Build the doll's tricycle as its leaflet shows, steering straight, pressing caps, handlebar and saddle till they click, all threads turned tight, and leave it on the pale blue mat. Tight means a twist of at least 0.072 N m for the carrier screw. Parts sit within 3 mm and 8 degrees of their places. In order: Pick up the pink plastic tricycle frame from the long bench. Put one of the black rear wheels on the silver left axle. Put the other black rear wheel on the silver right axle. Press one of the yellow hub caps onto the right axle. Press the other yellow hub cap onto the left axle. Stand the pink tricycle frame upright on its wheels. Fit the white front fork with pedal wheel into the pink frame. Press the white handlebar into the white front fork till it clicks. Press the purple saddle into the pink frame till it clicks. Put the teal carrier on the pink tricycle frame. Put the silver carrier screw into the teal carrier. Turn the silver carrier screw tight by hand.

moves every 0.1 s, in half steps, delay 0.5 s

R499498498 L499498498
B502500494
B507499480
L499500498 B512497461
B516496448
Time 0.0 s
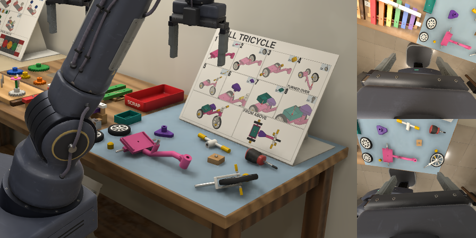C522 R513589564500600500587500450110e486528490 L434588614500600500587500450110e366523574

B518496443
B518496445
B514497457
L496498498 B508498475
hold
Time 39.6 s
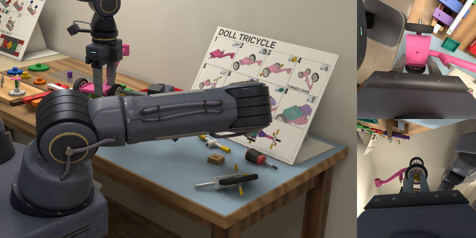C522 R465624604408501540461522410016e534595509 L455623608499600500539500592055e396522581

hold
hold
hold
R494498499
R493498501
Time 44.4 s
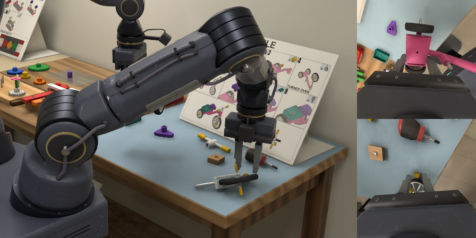C522 R544652556500600499594500466031e524558489 L474623599502600500467500406055e403530598

R500520500
R500526500
R498522501502500499500
R496512501
R497502500
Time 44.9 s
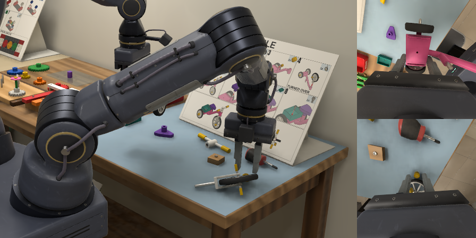C522 R544653556499600500594500466031e524559489 L475623599501600500462500408055e403530598

hold
R499498498500500500476
hold
hold
hold
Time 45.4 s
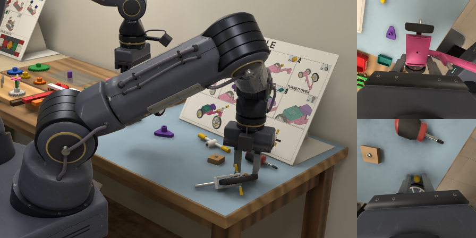C522 R545657556500600500594500466031e525561490 L475623599501600500462500408055e403530598

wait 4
R498484501
R497470503
R486454508505500509500
R473446517509500521500
R455448531516500539500e512522483
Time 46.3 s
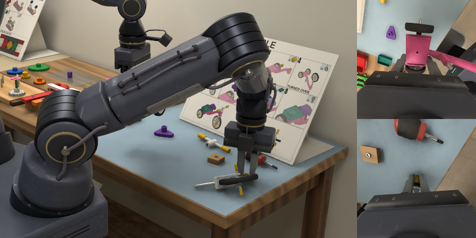C522 R545657556500600500594500466016e525561490 L475623599501600500462500408055e403530598

R440456543521500555500
R430464551526500564500
R426464554528500567500
R423462554529498569500
R427460553529500569500e532596505
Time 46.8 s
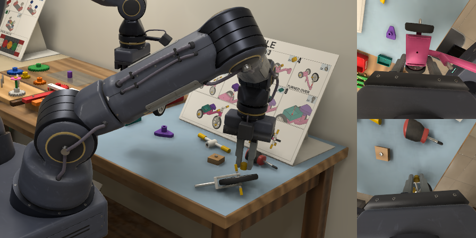C522 R541647559490599505593511466016e525560487 L475623599501600500462500408055e403530598

R429458552531500570500
R430458551529500569500
R432456552528500570500
R435458547526500564500
R439466542521500552500
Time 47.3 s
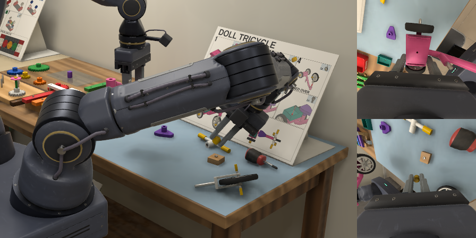C522 R523637573436573526569569477016e533579486 L475623599501600500462500408055e403530598

R447476533515500534500
R461486521508500519500
R474494513e498526507
R488498504e498514501
R494500499e500502500
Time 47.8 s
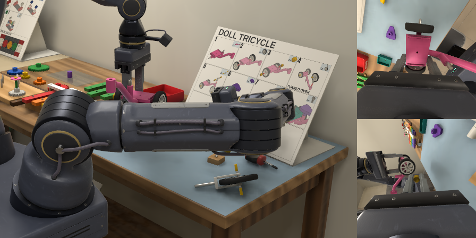C522 R506626586409515538516599499016e536604491 L475623599501600500462500408055e403530598

R497500500e500498500
Re500502503
hold
hold
hold
